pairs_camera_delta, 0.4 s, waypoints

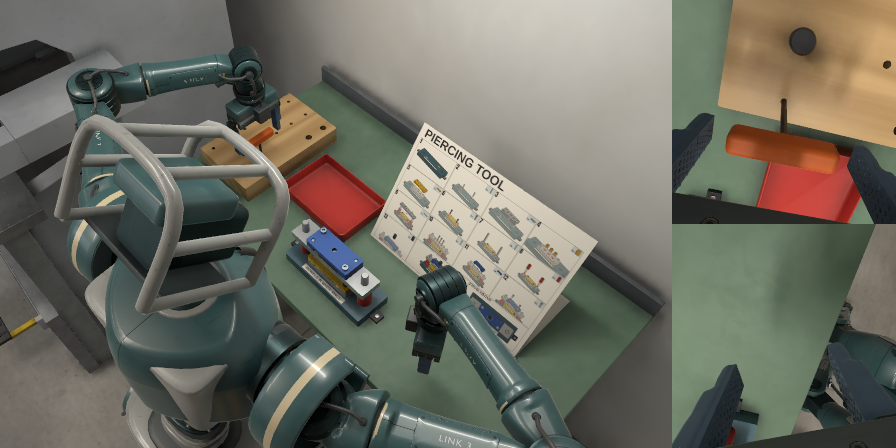R 166 224 1087, 3 60 80, -31 77 -56, 66. L -182 -204 1412, 2 60 80, 72 -57 40, 103. Base. Camera 1160, -2 -60 -80

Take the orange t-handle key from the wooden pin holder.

L: position x=+1 y=+4 z=+4 rotation rx=+0.1 ry=+0.1 rz=+0.0 | base forward=+0 left=+0 turn_left=+0.0
